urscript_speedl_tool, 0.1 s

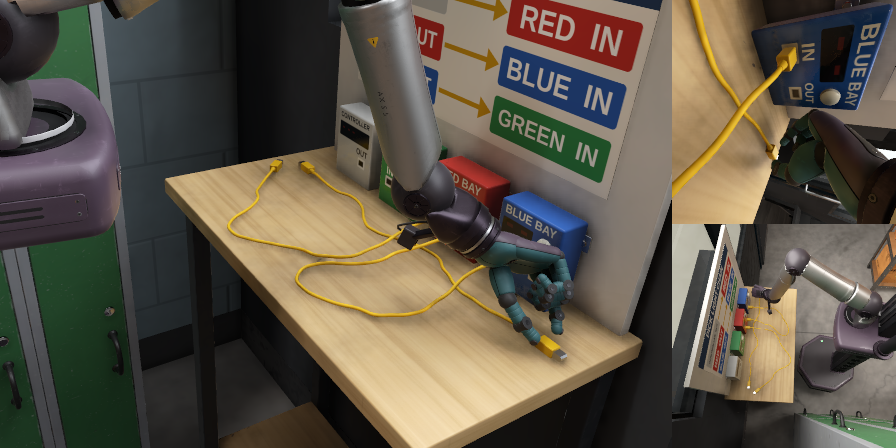R 288 505 673, 36 72 -59, 85 0 53, 14, tips 15 26 124, 16 67 125, 6 43 73, -10 40 66, -22 39 59. Base. Camera 1413, 3 48 88, 100 -5 0

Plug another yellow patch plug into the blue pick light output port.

speedl(in_tool([0.017, 0.005, 0.021, 0.00, 0.00, 0.00]), a=5)
rq_move(231)
set_thumb([0.001, 0.014, 0.002])
set_index([0.001, -0.018, 0.002])
set_middle([0.000, 0.000, 0.000])
set_ring([0.000, 0.000, 0.000])
set_little([0.000, 0.000, 0.000])
set_base([0.000, 0.000, 0.00])
